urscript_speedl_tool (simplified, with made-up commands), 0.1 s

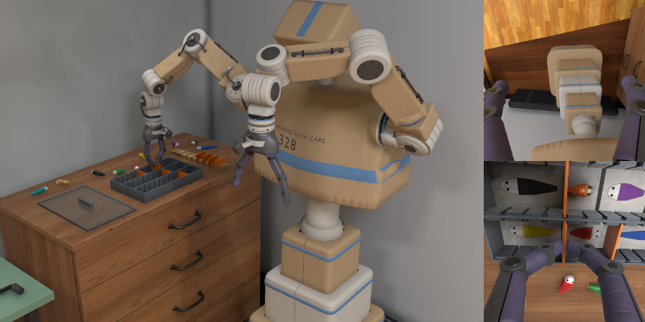R -319 804 1955, -1 100 -2, -64 -2 -77, 0, tips 0 -7 145, 0 6 146. L 40 562 1199, 0 100 0, -76 0 65, 126, tips 0 75 146, 0 -74 147. Base. Camera 856, 0 38 93, 100 0 0

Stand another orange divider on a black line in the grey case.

right: speedl(in_tool([-0.002, -0.003, 0.038, 0.00, -0.03, 0.00]), a=5)
right: rq_move(255)
right: set_thumb([0.000, 0.000, 0.000])
right: set_index([0.000, 0.000, 0.000])
left: speedl(in_tool([0.000, 0.000, 0.000, 0.00, 0.00, 0.00]), a=5)
left: rq_move(0)
left: set_thumb([0.000, 0.000, 0.000])
left: set_index([0.000, 0.000, 0.000])
set_base([0.000, 0.000, 0.00])
